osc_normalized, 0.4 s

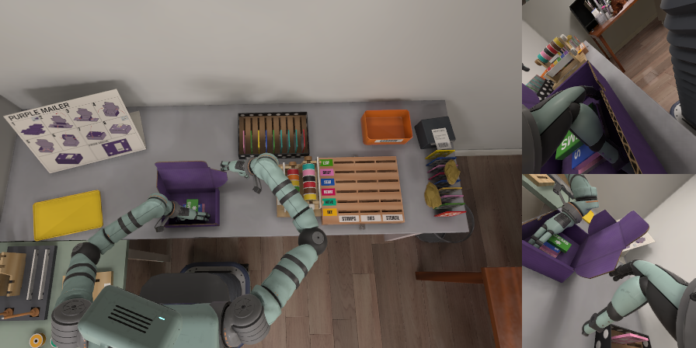R 541 -176 950, 5 14 -99, 33 93 14, 81, tips 13 -11 103, 18 90 104, 4 90 105. L 381 8 803, -14 -3 -99, -4 100 -2, 81, tips 14 25 95, 18 -100 97, 4 -106 94. Base. Camera 177 -280 2206, 27 0 -96, -2 -100 -1

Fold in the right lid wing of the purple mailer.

[-0.183, -0.002, 0.034, 0.059, -0.027, -0.074, -1.00, 0.000, 0.000, 0.000, 0.000, 0.000, 0.000, 0.000, 0.000, 0.000, 0.000, 0.002, 0.001, 0.000, 0.000, 0.000, -1.00, 0.000, 0.016, -0.007, 0.000, -0.006, -0.001, 0.000, -0.007, -0.003, 0.000, 0.000, 0.000]
